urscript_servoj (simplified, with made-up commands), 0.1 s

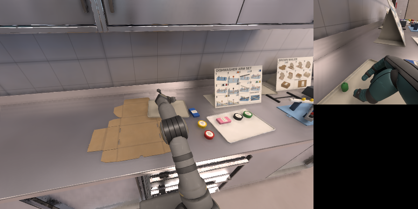R joints -10 49 -18 65 -46 36 138, 721 -99 43, 71 2 -71, 4 -100 1, 13, tips 13 21 105, 13 57 106, 6 37 62. Torso joints 462. Base. Camera 25 142 564, 78 -16 -61, -20 -98 0
servoj([-0.1801, 0.8488, -0.3083, 1.1269, -0.8102, 0.6268, 2.4002])
rq_move(213)
set_thumb([0.013, 0.021, 0.105])
set_index([0.013, 0.057, 0.106])
set_middle([0.006, 0.037, 0.062])
set_torso([0.462])
set_base([0.000, 0.000, 0.0000])

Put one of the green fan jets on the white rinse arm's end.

servoj([-0.1241, 0.9776, -0.2577, 0.9103, -0.7600, 0.6909, 2.3191])
rq_move(214)
set_index([0.012, 0.057, 0.105])
set_base([0.000, 0.000, -0.0001])
